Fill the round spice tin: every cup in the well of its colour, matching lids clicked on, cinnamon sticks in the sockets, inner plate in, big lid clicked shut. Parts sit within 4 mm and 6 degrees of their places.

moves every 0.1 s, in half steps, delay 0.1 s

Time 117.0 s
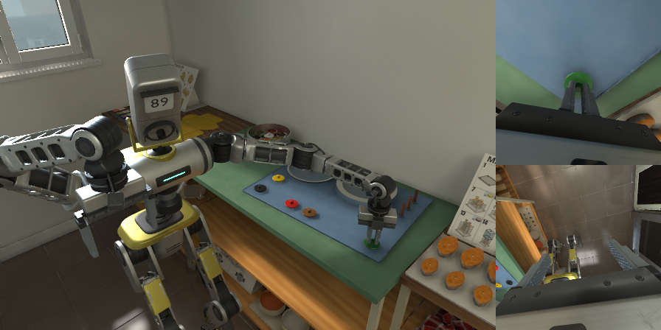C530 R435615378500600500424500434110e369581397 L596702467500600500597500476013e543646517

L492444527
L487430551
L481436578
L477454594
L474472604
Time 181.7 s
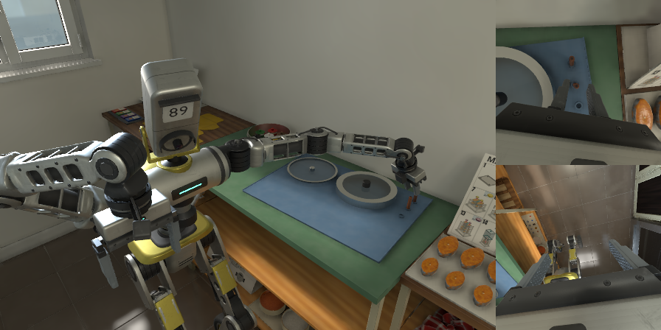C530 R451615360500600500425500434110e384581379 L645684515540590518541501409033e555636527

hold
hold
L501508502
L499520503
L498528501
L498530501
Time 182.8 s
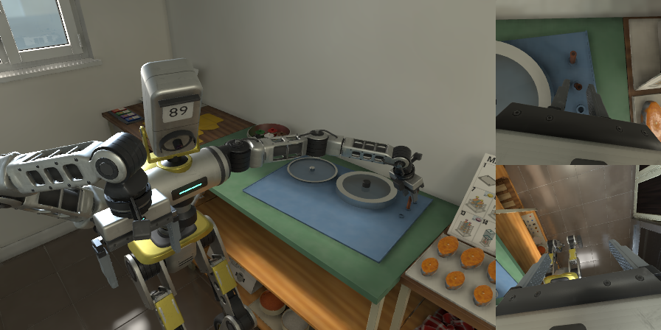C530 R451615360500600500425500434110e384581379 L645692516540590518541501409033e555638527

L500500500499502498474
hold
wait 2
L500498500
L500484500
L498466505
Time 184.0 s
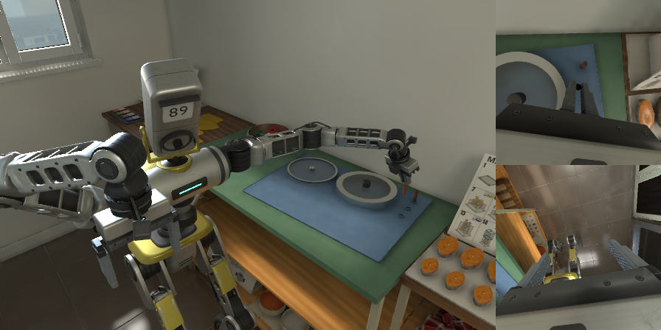C530 R451615360500600500425500434110e384581379 L640678525540589519543500410011e550635538

L451480594498492501500
L448488598500492500500
L448490598500492500500e445500560
L450492597501494502500e446506553
L450494597501494502500e447506544
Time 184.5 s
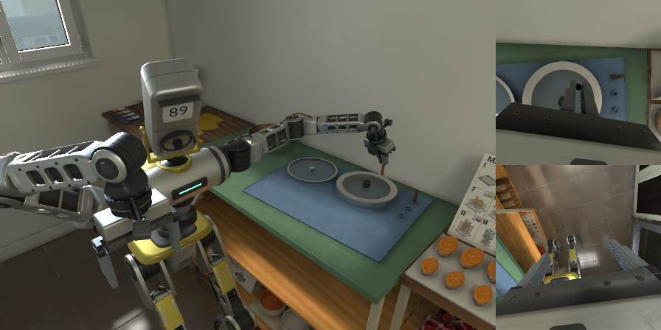C530 R451615360500600500425500434110e384581379 L627672551539590522549500413011e536634556

L448494598500492500500e448504541
L449494600500492500500e448504535
L450494597500492500500e452502531
L450494597500492500500e454504526
L448492598500492500500
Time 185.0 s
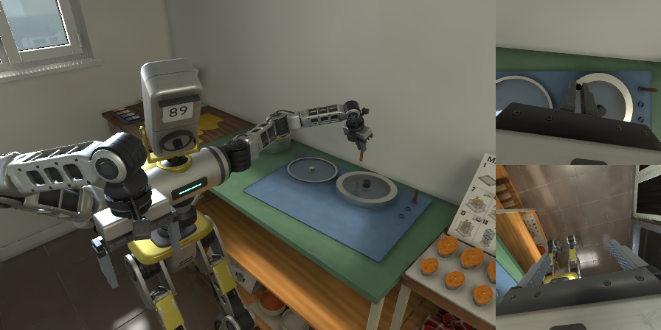C530 R451615360500600500425500434110e384581379 L613670577537590524555500417011e522635566

L448492598500492500500
L448492598501492502500
L448494598501492502500e472500512
L450494597502492499500e478502509
L450494597502492499500e483500507
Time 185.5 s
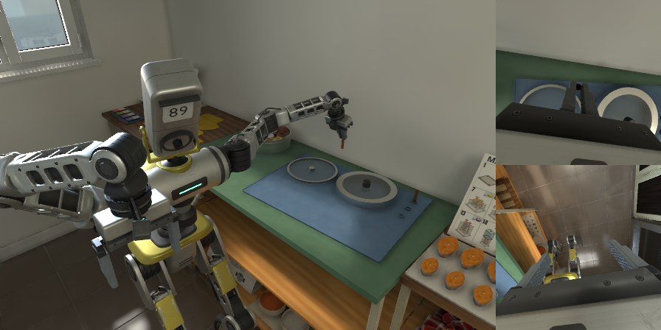C530 R451615360500600500425500434110e384581379 L599668604534590526561500421011e512635571

L451496594500492500500
L455502584500492500500
L467512562
L480518539502496499500
L491518519
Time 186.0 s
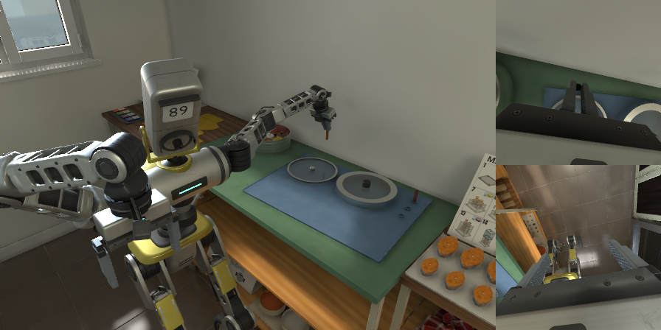C530 R451615360500600500425500434110e384581379 L586669627533590528566500425011e510634572

L496512506
L500504500
hold
hold
B497500500
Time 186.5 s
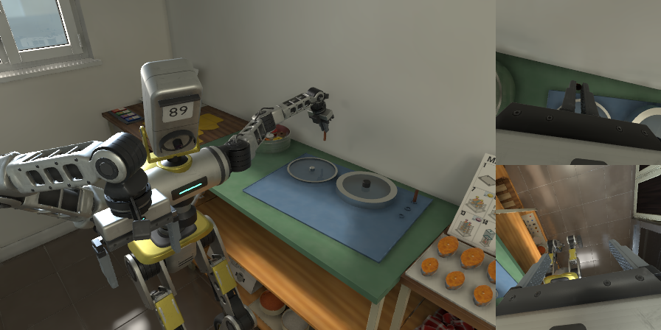C530 R451615360500600500425500434110e384581379 L585671629533590529567500426011e509635572

B489500499
B478500499
B467500498
B457500498
B448500497
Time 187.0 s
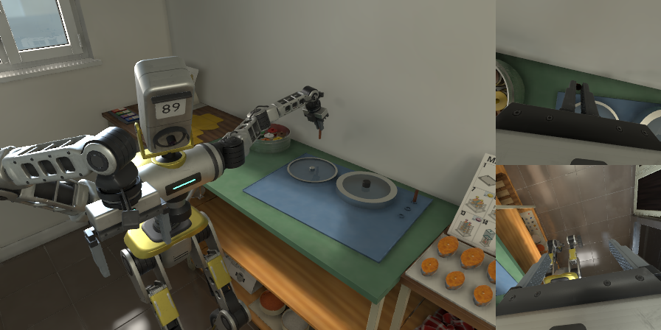C530 R445615366500600500424500435110e378581386 L580671635533590529566500425011e504635578

B441500496
B437500496
B435500496
B434501496
B435501496
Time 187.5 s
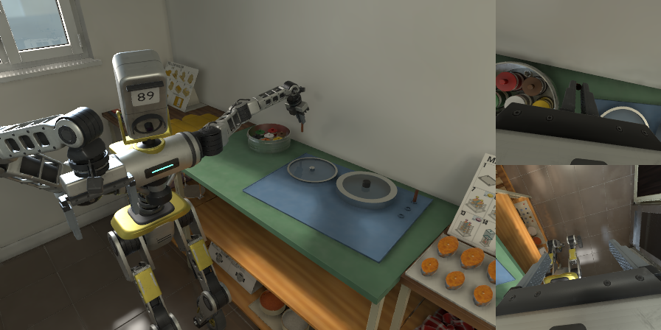C530 R420615393500600500423500436110e356581411 L559671660533590529565500424011e485635601

B439500497
B445500497
B453500497
B462500498
B472500498
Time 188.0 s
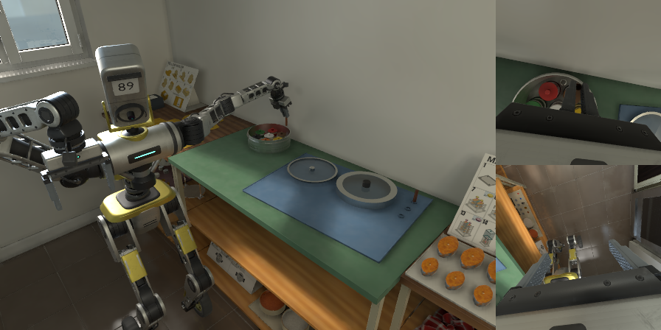C530 R400615415500600500423500437110e335581436 L543671680534590528564500424011e466635624

B482500499
hold
hold
hold
hold
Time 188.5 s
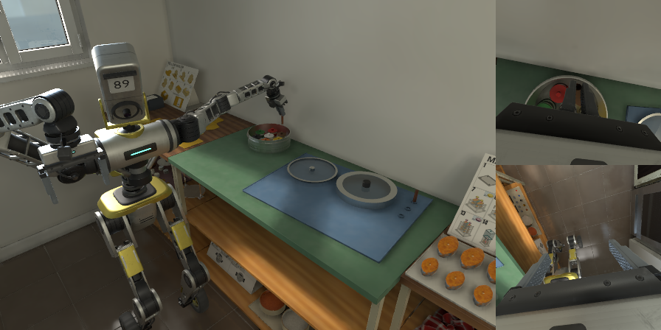C530 R395615421500600500422500437110e329581443 L538671686534590528564500423011e461635631

hold
hold
hold
L494514502
L492532506
L492556506
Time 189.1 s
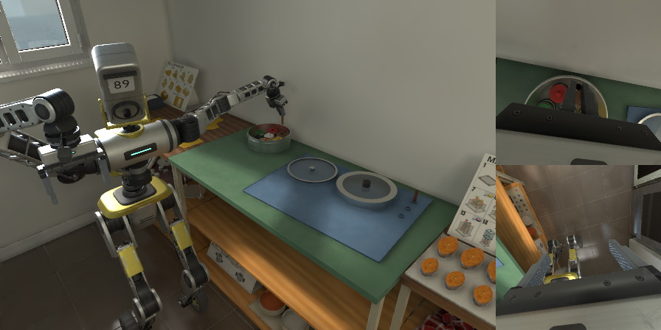C530 R395615421500600500422500437110e329581443 L538672686534590528564500423011e460635631

L497572503
L498566501
L498550501
L500534500
L500526500
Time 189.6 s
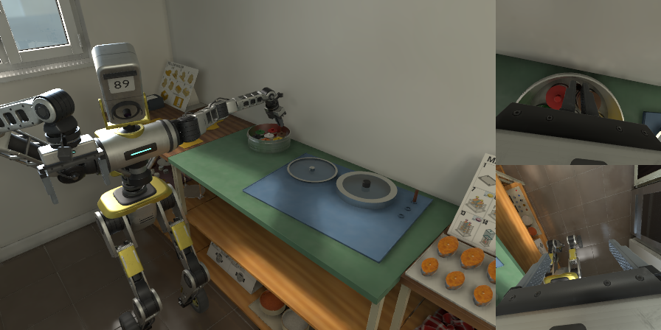C530 R395615421500600500422500437110e329581443 L537688687534590528564500423011e458643631

L500520500
L500516500
L500510500
hold
hold
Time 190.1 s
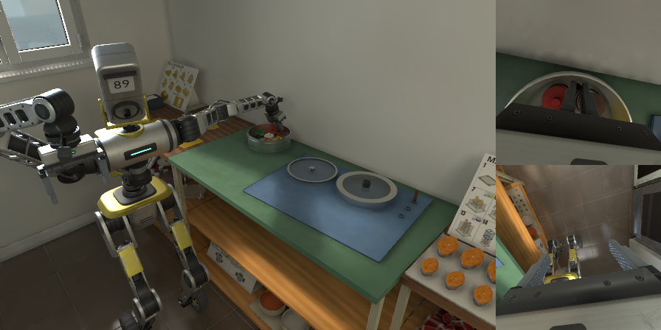C530 R395615421500600500422500437110e329581443 L537693687534590528564500423010e458645631

L500502500500500500510
L500502500500500500508
hold
hold
L499490498
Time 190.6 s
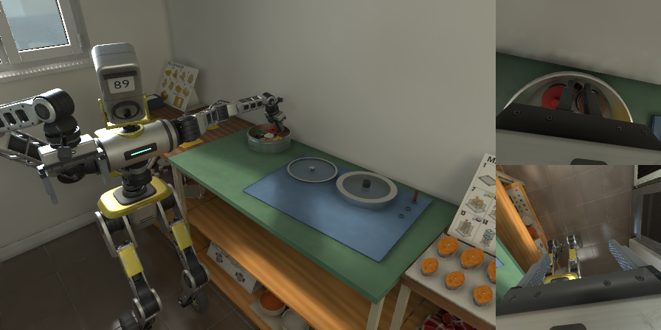C530 R395615421500600500422500437110e329581443 L537694687534590528564500423018e458645631

L501474497
L510458483499502503500e506486500
L525446457497506503500
L540448431497510503500
L549464416496514506500
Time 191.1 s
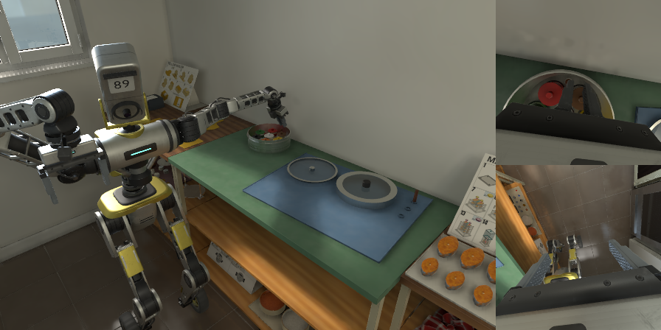C530 R395615421500600500422500437110e329581443 L539685682533590527563500422018e459642631

L554480408494514507514
L555490405494514507500e541496483
L555498403497514508500e541502478
L555502403496514506500
L555502403496514506500
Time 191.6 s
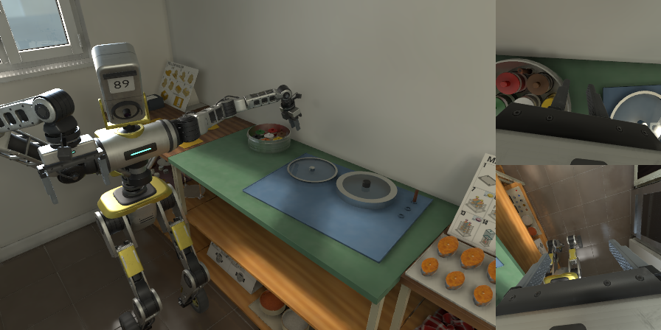C530 R395615421500600500422500437110e329581443 L555680655531593519551500414032e468639627

L553502404495516509500
L555502403495516509500
L555504405497514508500
L553504408496514506500
L550508412496514506500
